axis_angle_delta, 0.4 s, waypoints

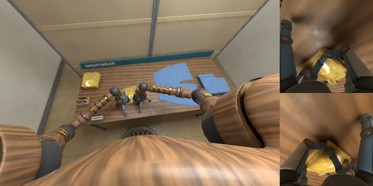R 483 -55 20, 0 18 -98, 0 98 18, 0, tips 0 -12 172, 134 0 167, 0 7 169, -134 0 167. L 481 84 20, 0 -18 -98, 0 98 -18, 1, tips 0 12 172, 135 0 166, 0 -9 170, -133 0 168. Base. Camera 98 -10 969, 44 -7 -89, -16 -99 0

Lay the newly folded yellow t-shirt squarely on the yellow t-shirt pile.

right position: 0.0 0.4 -0.1; rotation: 1.00 0.05 0.01 1.5; thumb: 0.0 1.8 -1.0; index: -1.4 0.0 0.8; middle: 0.0 -2.2 -1.4; ring: 1.3 0.0 0.8
left position: 0.0 -0.4 -0.1; rotation: -0.98 0.21 0.00 1.5; gripper: 0.0; thumb: 0.0 -1.7 -1.0; index: -1.3 0.0 0.8; middle: 0.0 2.2 -1.5; ring: 0.9 0.0 0.5
base: 0.0 0.0 0.0
